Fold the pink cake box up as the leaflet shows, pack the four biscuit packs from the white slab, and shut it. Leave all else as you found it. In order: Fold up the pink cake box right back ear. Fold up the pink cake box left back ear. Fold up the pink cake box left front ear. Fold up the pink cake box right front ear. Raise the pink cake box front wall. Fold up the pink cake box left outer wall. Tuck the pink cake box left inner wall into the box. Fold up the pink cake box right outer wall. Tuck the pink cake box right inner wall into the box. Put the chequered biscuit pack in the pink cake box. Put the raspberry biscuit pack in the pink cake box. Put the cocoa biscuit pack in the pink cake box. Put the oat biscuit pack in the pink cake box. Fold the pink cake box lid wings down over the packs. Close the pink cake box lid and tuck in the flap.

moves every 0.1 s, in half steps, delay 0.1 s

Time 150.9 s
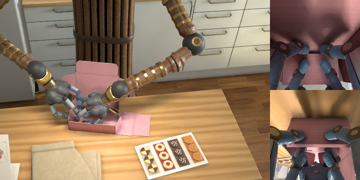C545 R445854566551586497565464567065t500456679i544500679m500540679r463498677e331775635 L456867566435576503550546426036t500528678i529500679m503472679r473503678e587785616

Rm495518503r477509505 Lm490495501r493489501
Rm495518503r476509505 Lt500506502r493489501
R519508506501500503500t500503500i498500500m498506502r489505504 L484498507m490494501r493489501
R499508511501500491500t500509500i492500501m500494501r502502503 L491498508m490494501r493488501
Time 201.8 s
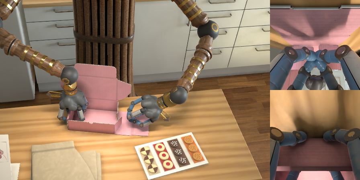C545 R446871568501600500575499566058t500461678i539500679m500539679r461500679e355763606 L515863564423564505540554426005t500514675i510501674m499489673r489502673e610792654

hold
Ri496500499m501500501r503499500 Lt500501501i502499501m499498501r498500501
Rt500504499i492500497m500494498r507500498 Lt500491495i487500492m500513492r513500492
Rt500505498i491500496m500492497r509500497 Lt500482489i475500483m500525483r524500483
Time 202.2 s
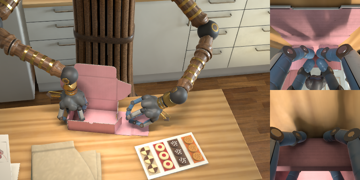C545 R446871568501600500575499566058t500461678i538500679m500538678r461500678e355763606 L515863564423564505540554426009t500515676i512500675m498487675r487502675e610792654

R493516505i492500497 Lt500483489i476500483m501524483r524499483
Rt500503499m501495499r504500499 Lt500490494i485500490m501515490r515499490
Rt500501500i496501499m501500501r500499501 Lt500496498i494500496m501507496r507500497
Rr499499501 Lt500502501i502500501m502498501r498500501
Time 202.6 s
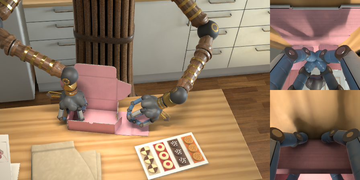C545 R445871568501600500576500566048t500464677i534499677m500532675r468500676e355763606 L515863564423564505540554426003t500513675i509501673m498490673r490502673e610792654

Ri498501500m501502502r498499502 Lt500506503i508501504m502493504r493500504
Ri499501500m501503502r497499502 Lt500505502
Rt500499500m501504503r496498502 Lt500502501i503500502m501497502r497500502
Rt500499501i500501500m501505503r496498503 Lt500491495i488500493m500512493r512500493
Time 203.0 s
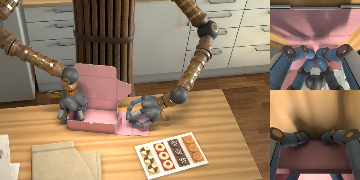C545 R445871568500600500575500566048t500464677i534499677m500532676r468500676e355763606 L515863564423564505540554426014t500518677i515501676m500484676r484502676e610792654

Rr495499503 Lt500483490i476499484m500524484r524499484
Rt500499501i501501501m501504503r496500503 Lt500482489i475499483m500525483r525499483
Rt500499501 Lt500489493i484500489m500516489r516499489
Ri501501501m500505503 Lt500496497i492500495m500508495r507499495
Ri503501501m500507503r493500503 Lt500502501i501500501m500499501r499499501
Rt500498500i504501500m500508503r491500503 Lt500506503i507501504m499493504r492499504
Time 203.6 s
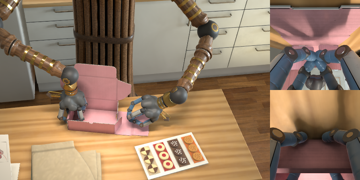C545 R445871568500600500575500566050t500463679i536499678m500532676r468500676e355763606 L515863564423564505540554426005t500514675i510501674m500489674r489501673e610792654

Ri504501501m500510504r490499504
Ri504501500m501511504r489499504 Lt500502501i503501501m499497501r496499502
Rt500498501i503500501m501512505r488499505 Lt500492495i489500493m500512493r512500493
Rt500500501i503500501m501513505r486499505 Lt500483490i476499484m500524484r524500484
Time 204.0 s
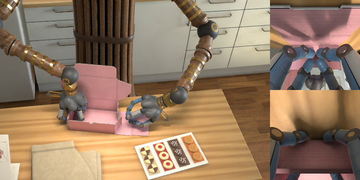C545 R445871568500600500575500566052t500461679i539500678m499533676r468501676e355763606 L515863564423564505540554426010t500516676i513502675m499486675r486501675e610792654

Rm502514506r485498506 Lt500482489i475499483m501525483r525500483
Rm502516506r484498506 Lt500489493i484499489m500516489r516499489
Rm502517506r484498506 Lt500496498i492499496m500507496r507499496
Ri499500500m502517506r483498506 Lt500502501i501499501m500499501r499500501
Rt500500499m502518506r483498505 Lt500506503i507499504m500493504r492500504
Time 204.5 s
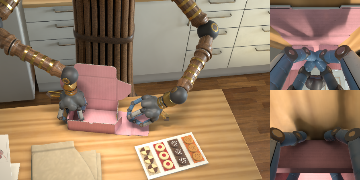C545 R445871568500600500576500566054t500461680i541500679m500535677r465501677e355762606 L515863564423564505540554426003t500513675i510501674m500490673r490501673e610792654

Rr482498505
Rm502518506 Lt500503501i503500501m500497501r496500501
Rm502518506r483498505 Lt500492495i489500493m500511493r512500493
Rm502518506r483498505 Lt500483490i476500484m500524484r524500485
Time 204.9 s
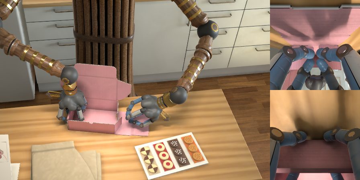C545 R445871568501600500576500566056t500461679i539500679m500536678r462500678e355762606 L515863564423564505540554426014t500518677i515500676m500485676r484501676e610792654

Rm502519506r484498505 Lt500482489i475500483m500525483r525499483
Lt500490494i485500490m500515490r514499491
Lt500497499i494500497m500506497r506500497
Rm501519505r486498505 Lt500503502i503500502m500497502r497500502
Lt500506503i507501504m499493504r493500504
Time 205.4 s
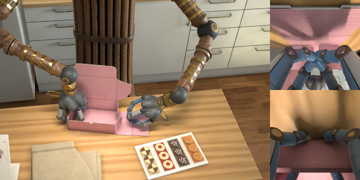C545 R445871568501600500576500566057t500461679i539500679m500538679r460500679e354762606 L515863564423564505540554426005t500514675i510501674m499489674r489502674e610792654

Rm501519505 Lm499494503
Rr487498505 Lt500501500i502500500m500499500r498500500
Lt500490495i487499492m500513492r513500492
Rr488499505 Lt500482489i475499483m501525483r525499483
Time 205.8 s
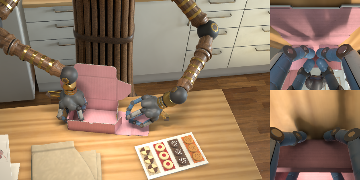C545 R445870568501600499575500566059t500461679i539500679m501540679r460500679e354762606 L515863564423564505540554426008t500515676i512501674m499487675r487502674e610792654

Rr488499504 Lt500483489i476499483m501524483r524499484
Rm500516505 Lt500490494i485500490m501516490r515499491
Rm500515505 Lt500496498i493500496m501507496r506500497
Lt500502501i502501501m501499501r498500501
Rm500514505r488499504 Lt500506503i507501504m501493504r493500504
Lt500505502m501494503
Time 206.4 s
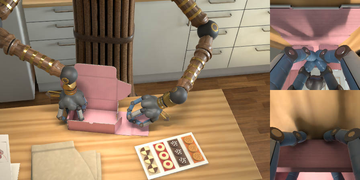C545 R445870568501600499575500566060t500461679i539500679m501541679r460500680e354762606 L515863564423564505540554426006t500515676i511501674m499489674r489502674e610792654

Rm499513504r489499503
Lt500493496i491500494m500509494r509500494
Rm499513504 Lt500484491i478499486m500522486r522499486
Rr490500503 Lt500481489i474499482m500526482r526499482
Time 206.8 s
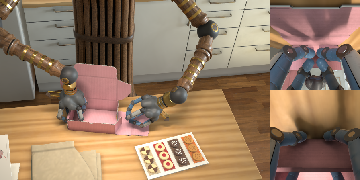C545 R445870568501600500575499566060t500461679i539500679m501540679r460499679e354762606 L515863564423564505540554426007t500515675i511502674m500488674r488502674e610792654

Rm499512504 Lt500488492i482499488m500518488r518499488
Lt500494496i491500494m500509494r509500494
Rr491500503 Lt500501500i499500500m499501500r501500500
Rm499511504r491501503 Lt500506503i507500504m499493504r492500504
hold
Rr492501503 Li505501502
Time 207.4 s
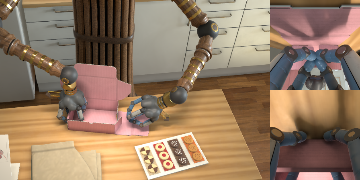C545 R445870568501600500575499566060t500461679i539500679m501540679r460499679e354762606 L515863564423564505540554426010t500516676i512501675m499487675r487502675e610792654

Rm498510504 Lt500493496i491500495m500509495r509500495
Lt500484491i478500486m500522486r522500487
Rm498510503r493501502 Lt500481488i474499482m500526482r526499482
Rr493502502 Lt500488493i482499488m500518488r518499488
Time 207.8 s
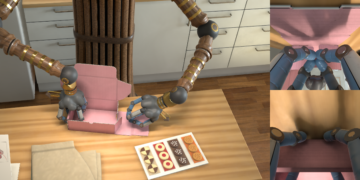C545 R445870568501600500575499566060t500461679i539500679m501540679r460499679e354762606 L515863564423564505540554426002t500512674i509501673m499490673r490502673e610792654

Rm498509503 L494504499t500509504i511499505m501489505r489500505
L484510496t500507503i508499504m501492504r492500504
Rr494502503 L472510496
Rm498508504 L463504500t500499499i498500499m500502499r502500499
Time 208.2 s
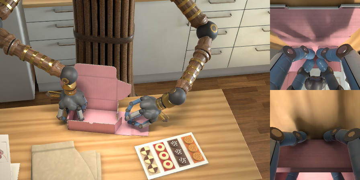C545 R445870568501600500575499566060t500461679i539500679m501540679r460499679e354762606 L512864563423564505540554426016t500519677i516500677m500483677r483502676e608793652

L459500504t500491495i486500492m500514492r513499493
Rm497508504r494503503 L458498506t500484491i477500485m500523485r523499486e489502482
Rm497507503r495503502 L459498504t500486492i480500487m500520487r520499487
L463498504t500492495i487499492m500513492r513499492
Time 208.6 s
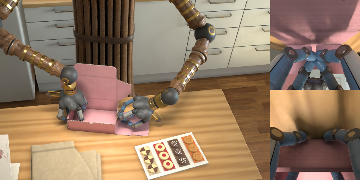C545 R445870568501600500575499566059t500461679i539500679m501540679r460499679e354762606 L503864564424564505540554426003t500513674i509501673m499490673r491501673e606794649

L471498502t500498499i496500498m500505498r504500498
L480500502t500504502i504500502m500496502r495500502
Rm496506503r496504502 L507500500t500506503i507500503m500493503r492500503
L542498499
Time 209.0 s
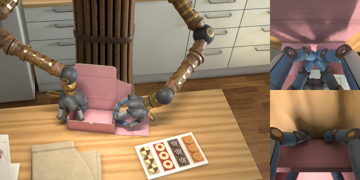C545 R445870568501600500575499566059t500461679i539500679m501540679r460499679e354762606 L500864564424564505540554426010t500516676i512501675m499487675r487502675e605795649

L564496497507496500500t500499499i499500499m500501499r501500499e520484509
Rr497504502 L563494499517486498500t500489495i486500492m500515492r515500492e524478507
Rm496505503 L557492501524480495500t500499502i502499503m500498503r498499503
Rr497505502 L556492502525478496500m500495505r495499505
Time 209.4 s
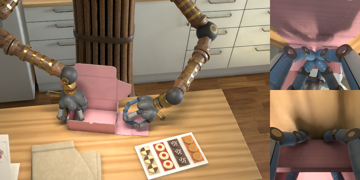C545 R445870568501600500575499566059t500461679i539500679m501540679r460499679e354762606 L514863564424565505548561436006t500514676i511501674m499488674r489502674e610791652

L556492502525478496500t500505502i507499503m500494503r493499503
L556492502526478494500t500495497i494500496m500507496r506500496
Rm495504502r498505501 L556494500525478496500t500499501i500500501m500500501r500500501e519476499
L553498500525478496500t500495498i494500498m501507497r506499498
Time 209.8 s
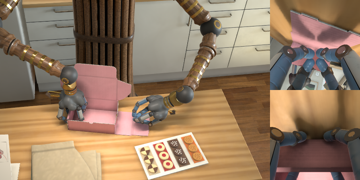C545 R445870568501600500576499566059t500461679i539500679m501540679r460499679e354762606 L527862564425566505559569459007t500514677i513500676m499487676r487501676e614787655

Rr498506501 L551504499525478496500t500491495i487500492m501514492r513499493
L546510496527478497500t500485491i479500486m500522486r521499487
Rm495503502r499506501 L543516493526478499500t500503502i504500502m500496502r496500502
L541520493524478498500t500503502i503500502m500497502r497500502e501492487
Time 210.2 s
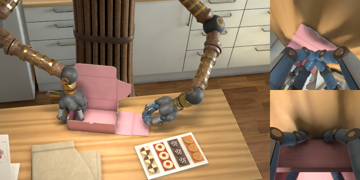C545 R445870568501600500575499566059t500461679i539500679m501540679r460500679e354762606 L538864563426567505565574484002t500512676i511501675m500490675r489501675e616785655

L530518496518484497500
Rm494503502
Rr499505501 Lt500496498i494500497m500506497r506500497
Rm494503502 L496498502500500500500t500493497i490499495m500510495r509499495
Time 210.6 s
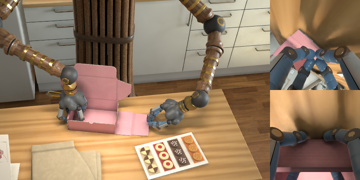C545 R445871568501600500575499566059t500461679i539500679m501540679r461500679e354762606 L542867562426567505567574495007t500514677i513501677m500488677r487501677e616784654

Lt500495497i492499496m500508496r507499496
R498518503m494502502 L497506501t500503502i505499503m500495503r496499503
R499520502 L496518500i505500503
Rr499504501 L488518500m500496502
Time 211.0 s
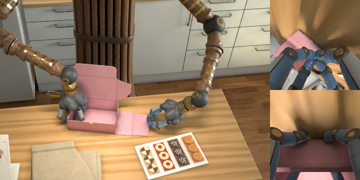C545 R445871568501600500575499566058t500461679i539500679m501539679r461501679e355762606 L541869562426567505567574495009t500515678i514500678m500486678r486500678e615785654

Rr499504501 L480506502r498500501
Rm493502502 L480494502
L485484503t500501501
Rm492503502 L485476503
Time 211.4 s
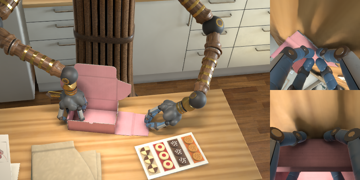C545 R445871568501600500575499566058t500461679i539500679m501539679r462500678e355762606 L540868562426567505567574495015t500519680i515500679m500485679r484500679e615785654

Rr498504502 L482468503e509486496
L476464502t500495497
Rm491503502 L468462504t500493496
L458464506t500492496
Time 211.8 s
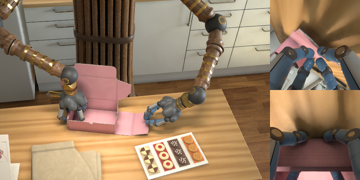C545 R445871568501600500575499566057t500461679i539500679m500537678r463500678e355763606 L537861562427568505568573495014t500519680i515500679m500484679r484500679e618782654

L450468506
Ri499500500m493506503r496504503 L443474507t500498500e495500488
Rm493506503r495504503 L439480506t500503503e495500485
L436486507t500507504e489506482
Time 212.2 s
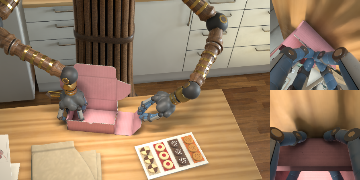C545 R445871568501600500575500566057t500461679i539500679m499537678r463500679e355763606 L528854563426568505567574495003t500507674i516499679m500484679r484499679e619780652

Rm494506503 L432494507t500509506e485510482
Rm494507503r495503502 L432504507t500511506e481512480
Rm495507503r494503502 L436514507t500513507e480516479
L444526505499500497500t500513507
